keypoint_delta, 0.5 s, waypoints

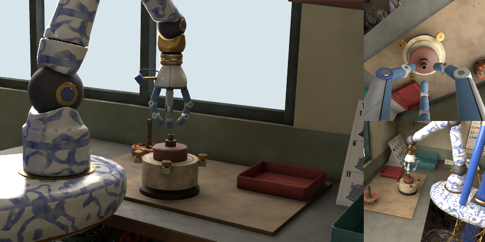R -24 268 1408, 1 100 0, 3 0 100, 44, tips 0 -30 146, 26 15 147, -26 15 147. Base. Camera 473, 1 19 98, 100 -3 0

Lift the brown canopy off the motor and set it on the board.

R503553502500501495501501504i500500500m500500500 B500500500
